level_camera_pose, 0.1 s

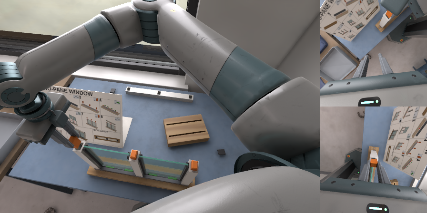R -289 484 215, 0 100 0, 17 0 99, 26. L -478 401 164, 0 100 0, 72 0 -69, 39. Base. Head -23 54. Camera 805, 0 81 59, 100 0 0
R428621304500600500517500599026 L381600291500600500572500431039 B500500500 E500500

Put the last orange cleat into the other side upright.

R428621304500600500517500599000 L380600291500600500572500431039
